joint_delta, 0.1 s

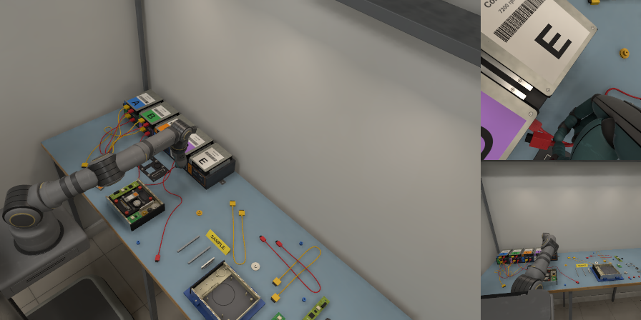R joints 29 67 54 52 138 -79 -68, 612 -8 78, 11 69 -72, -17 -70 -70, 0, tips 12 31 90, 17 41 91, 5 37 54. Torso joints 564. Base. Camera -29 -872 1203, 54 44 -72, 71 -70 10

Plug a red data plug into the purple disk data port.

R499539520438532461465501t504504498i501496497m500500499
